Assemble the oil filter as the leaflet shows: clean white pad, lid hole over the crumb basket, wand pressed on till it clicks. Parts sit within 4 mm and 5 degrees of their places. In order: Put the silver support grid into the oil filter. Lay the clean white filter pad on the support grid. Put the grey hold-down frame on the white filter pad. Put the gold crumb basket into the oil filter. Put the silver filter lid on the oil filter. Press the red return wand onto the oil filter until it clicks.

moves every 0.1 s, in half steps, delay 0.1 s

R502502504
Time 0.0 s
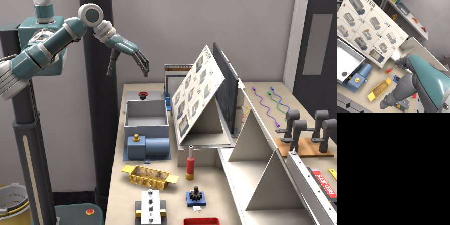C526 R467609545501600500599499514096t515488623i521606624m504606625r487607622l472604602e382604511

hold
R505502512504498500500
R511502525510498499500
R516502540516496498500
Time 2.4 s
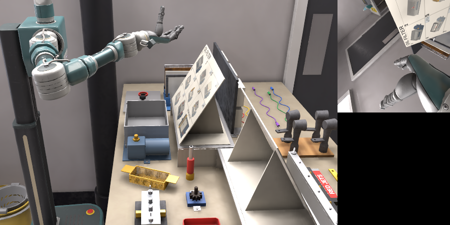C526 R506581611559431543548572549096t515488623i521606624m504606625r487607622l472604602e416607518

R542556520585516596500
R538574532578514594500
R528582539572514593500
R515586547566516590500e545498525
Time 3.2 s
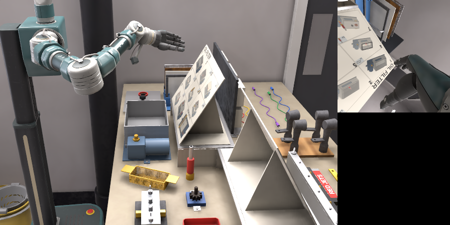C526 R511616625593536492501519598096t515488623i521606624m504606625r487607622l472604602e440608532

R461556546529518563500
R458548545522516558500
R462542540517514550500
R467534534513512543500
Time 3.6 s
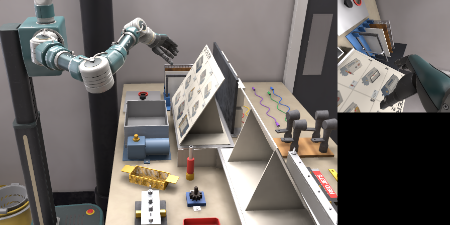C526 R501628634568573492508503600096t515488623i521606624m504606625r487607622l472604602e446609538

R475528527510510535500
R482520522507508527500
R488514515504506518500
R495508511503502508500
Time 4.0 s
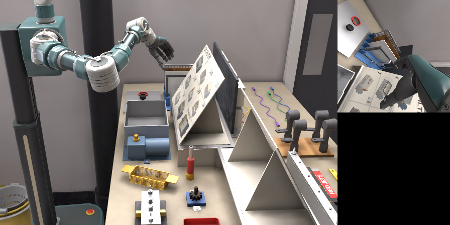C526 R496632638551586492514500599096t515488623i521606624m504606625r487607622l472604602e449610542

hold
hold
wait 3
R505506506
hold
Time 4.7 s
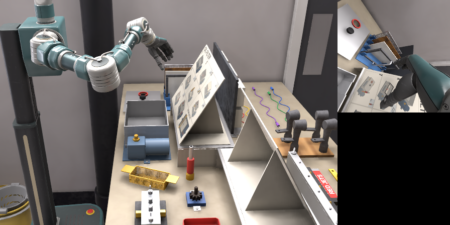C526 R495633638550586493514500599096t515488623i521606624m504606625r487607622l472604602e450610542

R504504504
hold
hold
B499500502
B495500512
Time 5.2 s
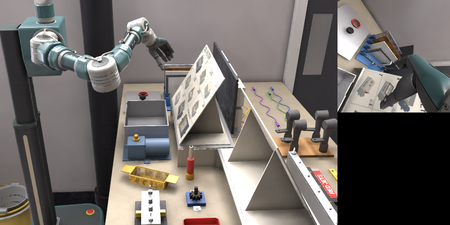C526 R496633639550586493514500599096t515488623i521606624m504606625r487607622l472604602e450610542

B489500530
B482499548
B479498557
B479498556
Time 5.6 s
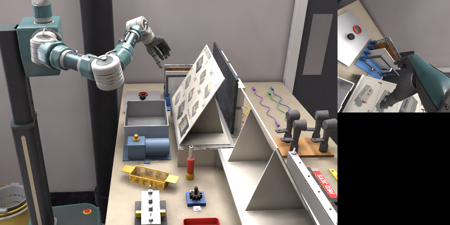C526 R489633651550586498504500600096t515488623i521606624m504606625r487607622l472604602e454610552

B483499545
B489500528
hold
hold
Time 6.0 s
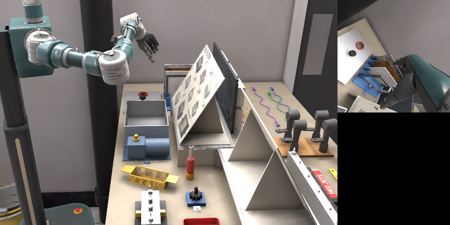C526 R480633664550586504492500600096t515488623i521606624m504606625r487607622l472604602e456610560

hold
hold
hold
hold
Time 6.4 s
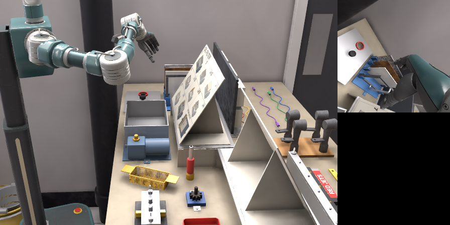C526 R481633664550586504493500600096t515488623i521606624m504606625r487607622l472604602e456610559

hold
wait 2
Ri501500500r500495501
Rm501500500r500472499l501485506
Ri502500500m502500500r501440477l505454502
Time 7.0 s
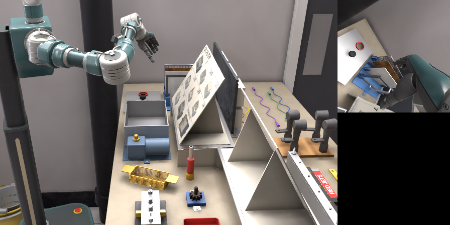C526 R481633664550586504493500600096t515488623i522605624m504606625r487598623l472602604e456610559

Rr502441452l507436478
Rr504465447l506452454
Rr502491466l504479458
Rl501499479
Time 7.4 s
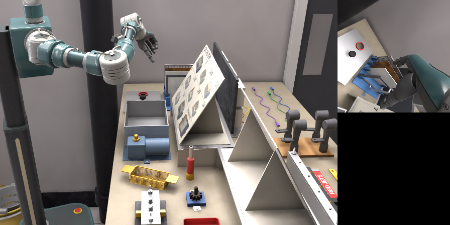C526 R481633664550586504493500600096t515488623i523606624m506606625r490540573l478537574e456610559

Rr500500497l500502494
R509504511t500504501i501493501m500496500l501501496
R525508533t500510501i501487501m500490500
R544512557t500511501i500486501m500488500
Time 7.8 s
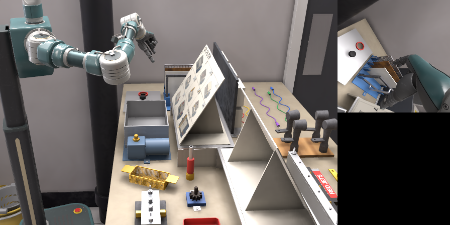C526 R482633665550586504493499600096t515490624i524601625m506604625r490540567l479539561e458610562

R558514575t500512500i500488500m500488500
R565514584t500512500i500488500m500488500
R565514584500502498500t500513500i500489500m500488500
R565514584t500514500i500489500m500488500
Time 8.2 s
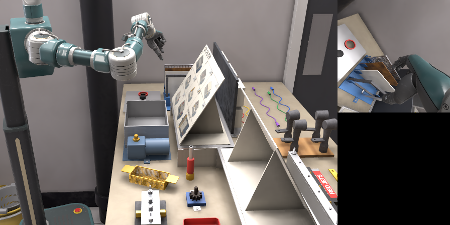C526 R495636683550587504493500600062t515507624i524583626m506587625r490540566l479539560e464612579

R567518584t500512500i500488500m500488500e514498578
R570524582t500510500i500488500m500488500e509498579
R570530578t500509500i500488500m501488500e505504581
R570538574t500509500i500494500m501488500e501508583
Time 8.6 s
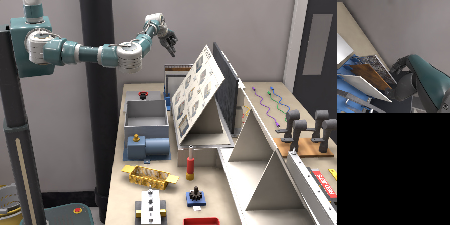C526 R507639698550587503493500600038t515519624i524570626m506574625r490540566l479539560e466612598

R571544572t500509500i500495500m500495500e495508582
R565544565t500503500m500496500
R555540552t500504500
R538528536t500505499i499497499m500496499r500500499
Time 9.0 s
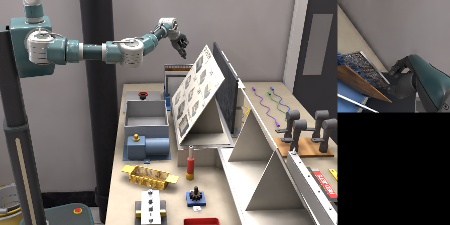C526 R521648712550587504493500600022t515527624i524564626m506565626r490540566l479539560e464615617

R522514519t500501500i500500499m500499500
Rt500501500i500501500
hold
hold
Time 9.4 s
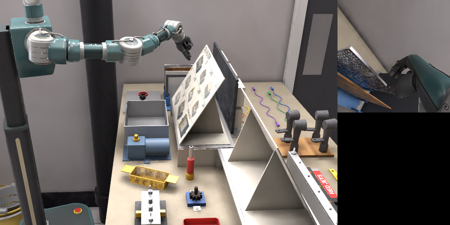C526 R524650715550586504493499600019t515530624i524564625m506564625r490540566l479539560e463615621

R500528502
R496550502
R498554502
R502544504500498500500
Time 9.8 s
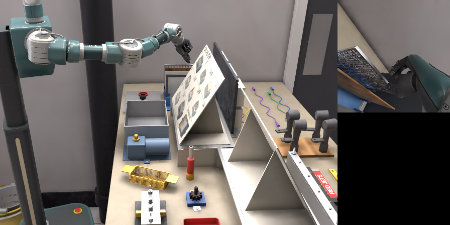C526 R523656714550586504493499600019t515530624i524564626m506564625r490540566l479539560e463619619

R502542504
R504538504
R504526504
hold
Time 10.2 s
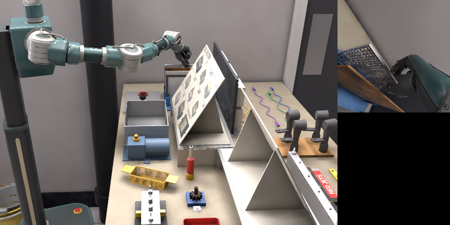C526 R523664715550586504493499600019t515530624i524564626m506564625r490540566l479539560e462623620

hold
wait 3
R506504503
hold
hold
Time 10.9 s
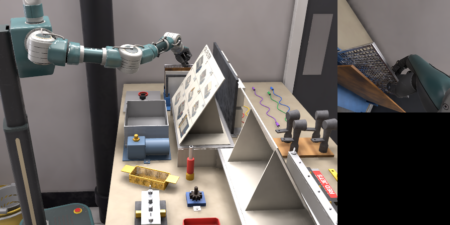C526 R523664714550586504493499600019t515530624i524564626m506564625r490540566l479539560e462623620

hold
Rt500505500i500495500m500495500
hold
Ri500494500m500494500
Rt500504500i500494500m500494500
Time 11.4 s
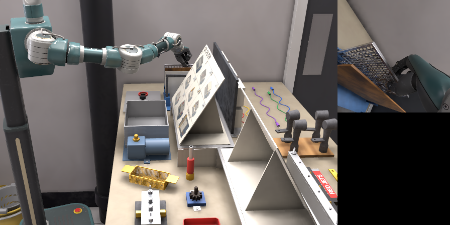C526 R523664715550586504493499600010t515534624i524559626m506559626r490540566l479539560e462623620

Rt500504500i500494500m500494500
Rt500504500i500494500m500494500
Rt500503499i500498499m500498499
R506504503t501512496i499495498m499495497r500501498l500500498
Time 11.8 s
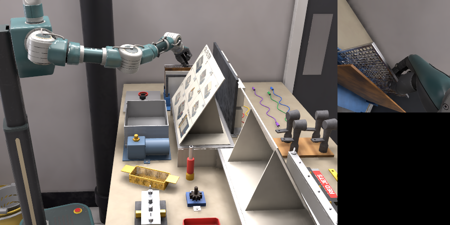C526 R523664715550586504493499600004t515535625i524555626m507554626r490540566l479539559e462623620

Rt502520492i498492496m499492495r500500497
Rt502522491i497490496m499490494l501500497
R504486504i497489495m499489494r500500497
R502458504r500500497l501501497
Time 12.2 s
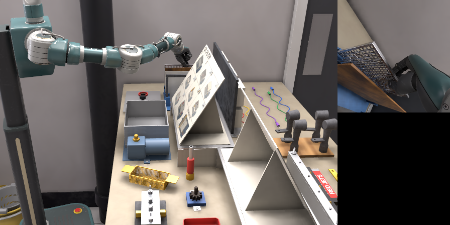C526 R523664714550587504493499600002t515538624i523554625m506554625r490540563l479539557e462623620

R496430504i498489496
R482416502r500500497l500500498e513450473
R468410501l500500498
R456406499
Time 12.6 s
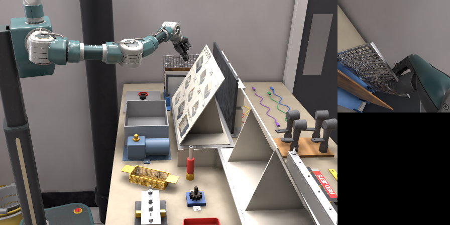C526 R519646714550586504493499600002t515538624i524554626m506554625r490540559l479540554e464614617

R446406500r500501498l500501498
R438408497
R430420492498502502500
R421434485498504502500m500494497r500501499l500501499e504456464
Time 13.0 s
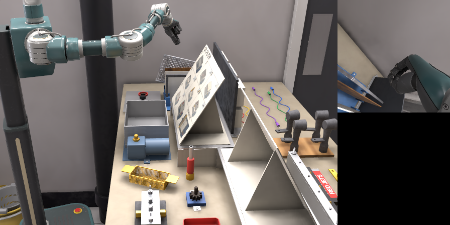C526 R506626712551586504493500600000t516545622i523551625m506549623r490541558l479541552e465605611

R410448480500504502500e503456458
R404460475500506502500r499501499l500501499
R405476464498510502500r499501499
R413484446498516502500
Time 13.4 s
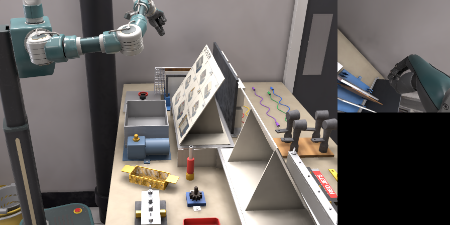C526 R483616704551586500500500600000t516545622i523551625m506549623r490542556l478542551e465598603

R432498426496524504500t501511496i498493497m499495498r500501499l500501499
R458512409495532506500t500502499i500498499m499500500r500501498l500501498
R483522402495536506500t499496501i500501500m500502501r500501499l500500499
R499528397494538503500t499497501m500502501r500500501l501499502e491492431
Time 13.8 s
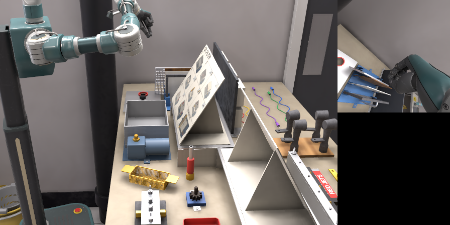C526 R475618683548587487523502597000t516542622i524552625m506551624r490543555l478542550e465596590

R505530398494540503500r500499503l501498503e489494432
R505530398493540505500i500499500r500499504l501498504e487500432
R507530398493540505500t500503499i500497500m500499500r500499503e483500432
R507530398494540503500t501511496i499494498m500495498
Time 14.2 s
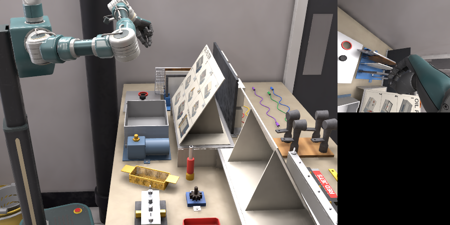C526 R475623663540587473547506588000t515541623i524552625m506551624r490542559l478540554e462596576

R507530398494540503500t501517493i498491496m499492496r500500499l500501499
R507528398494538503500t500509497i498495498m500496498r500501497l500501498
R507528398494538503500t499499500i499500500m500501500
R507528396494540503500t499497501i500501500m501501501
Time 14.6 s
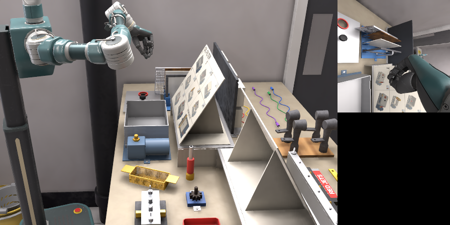C526 R476628639529587459570510571000t515544622i523551625m506550624r490542557l478541552e457599562

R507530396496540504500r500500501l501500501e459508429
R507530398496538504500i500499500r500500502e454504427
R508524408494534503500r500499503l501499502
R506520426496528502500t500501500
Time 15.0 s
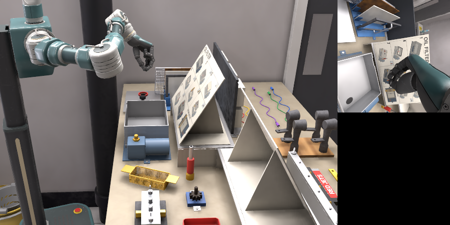C526 R476633617514586450586513548000t515541623i524552625m506551625r490542559l479541553e449601548

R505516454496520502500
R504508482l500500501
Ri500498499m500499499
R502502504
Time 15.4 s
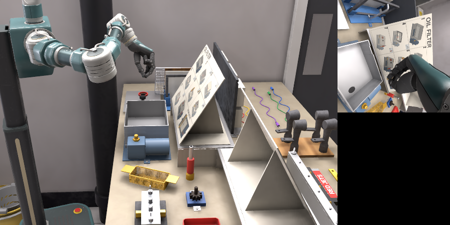C526 R477635610509585448590515540000t515542623i524551625m506551625r490541560l479540554e446602544

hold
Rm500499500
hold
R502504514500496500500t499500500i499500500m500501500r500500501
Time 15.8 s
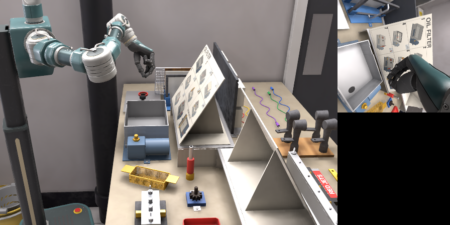C526 R477635610510585448590515540000t515542623i524551625m506550625r490541560l478540555e446602544

R504506537500486500500t499496500i500504500m500505500r500500502l500500502
R505510561502476498500t499490501i501510501m500511501r500501503
R507512579502470498500t499489501i500512501m500512501r500501503
R506512589502466498500r500500502l500500502
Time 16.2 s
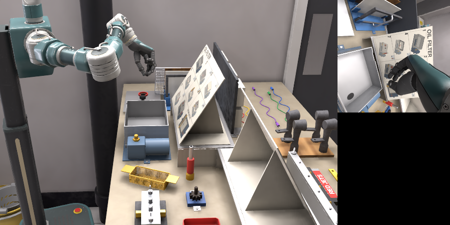C526 R478637623520585452581513557014t514532624i524561626m506561625r490542563l478540557e451603550

R506514591504464498500t500496500r500500502
R506514589504464498500t501499500r500499501l500500502e521500532
R507514587504464498500i500500499r500499501e519496532
R509514587504464498500r500499501e518502536
